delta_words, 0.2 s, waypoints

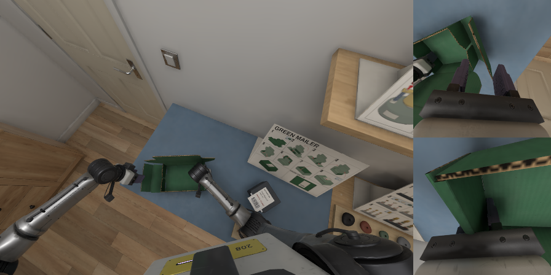R -10 829 82, 16 99 1, -99 16 -3, 20. L -335 687 68, 27 96 -1, -84 24 49, 48. Base. Head -12 69. Camera 852, 0 93 36, 100 0 0

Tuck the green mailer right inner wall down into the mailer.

R down 9 near 3 tipright 1 close 1 L left 30 down 18 near 2 tipnear 5 ccw 14 tipright 6 close 3 B500500500
